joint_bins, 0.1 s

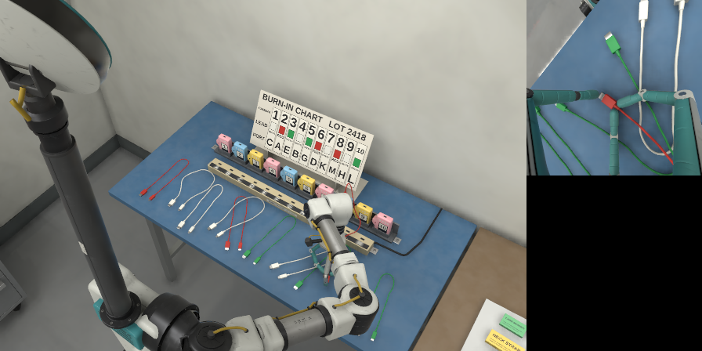R joints 75 34 -85 86 85 -101 32, 563 -211 765, -32 -12 -94, 88 32 -34, 28, tips 0 -36 177, 11 6 167, -10 6 167. Torso joints 318. Base. Camera -230 -603 2300, 51 41 -75, 58 -81 -4

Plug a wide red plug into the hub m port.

128 128 128 128 128 128 128 27 128 130 126 127 127 127 129 127 128 128 128 128 128
